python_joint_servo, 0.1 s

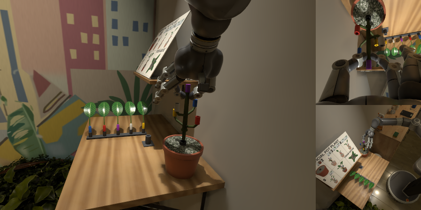R joints 24 86 85 71 -72 69 -159, 731 315 278, 1 66 -76, -100 5 3, 6, tips 0 -15 175, 30 95 176, 0 14 178, -30 95 176. Torso joints 855. Camera 639 -162 368, 0 96 -26, 100 1 5
arm.servo_j([0.423, 1.502, 1.491, 1.233, -1.261, 1.207, -2.783])
arm.gripper.move(0.006)
arm.move_thumb(0.000, -0.015, 0.175)
arm.move_index(0.030, 0.095, 0.176)
arm.move_middle(0.000, 0.014, 0.178)
arm.move_ring(-0.030, 0.095, 0.176)
torso.move(0.855)

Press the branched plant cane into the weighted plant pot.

arm.servo_j([0.415, 1.510, 1.488, 1.216, -1.255, 1.216, -2.793])
arm.gripper.move(0.000)
arm.move_thumb(0.000, 0.017, 0.157)
arm.move_middle(0.000, -0.035, 0.145)
